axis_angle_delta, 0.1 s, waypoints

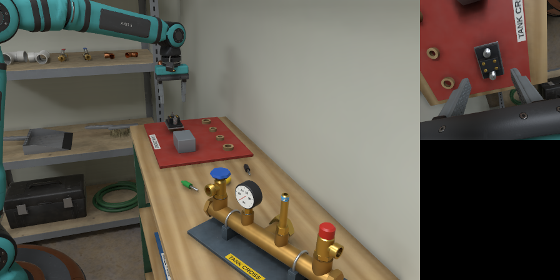R 581 433 129, 0 0 -100, -99 -17 0, 66. Camera 581 -829 494, 10 92 -39, 99 -11 0

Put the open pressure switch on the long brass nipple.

position: 0.0 0.2 -0.9; rotation: 0.62 0.11 0.78 0.5
